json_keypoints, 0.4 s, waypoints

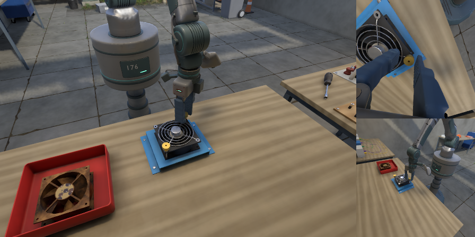R 597 75 82, 0 0 -100, -62 79 0, 38. Camera 1027 -149 503, -67 30 -68, 40 92 1
{"arm": {"points": [596.2, 75.4, 201.5, 614.5, 52.5, 81.6, 578.7, 98.3, 81.4]}}

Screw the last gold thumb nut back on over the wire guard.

{"arm": {"points": [591.2, 63.5, 200.7, 620.2, 63.5, 80.7, 562.0, 63.2, 80.7]}}
